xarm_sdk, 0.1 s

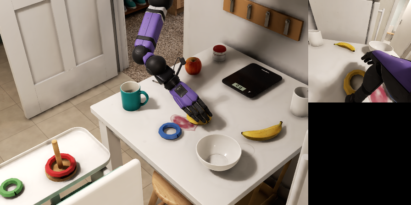R 103 -236 53, 53 -9 -85, -3 -100 8, 93, tips 15 -16 118, 22 111 115, 4 113 118, -12 113 115, -28 108 94. Base. Camera -572 -1203 1001, 35 71 -62, 88 -46 -3
arm.set_servo_cartesian([102.7, -236.5, 53.2, 174.5, -31.9, 1.0])
arm.set_gripper_position(850)
arm.move_thumb(15.2, -15.9, 118.2)
arm.move_index(21.6, 110.9, 114.7)
arm.move_middle(4.2, 112.9, 118.2)
arm.move_ring(-12.0, 112.5, 115.2)
arm.move_little(-28.2, 108.0, 93.9)
base.move(0.0, 0.0, 0.0)

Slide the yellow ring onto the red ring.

arm.set_servo_cartesian([109.7, -236.3, 30.1, 174.4, -31.7, 0.9])
arm.move_thumb(15.3, -13.9, 118.8)
arm.move_index(21.1, 109.1, 115.1)
arm.move_middle(4.2, 111.5, 118.6)
arm.move_ring(-12.5, 111.2, 116.2)
arm.move_little(-28.3, 106.9, 94.4)
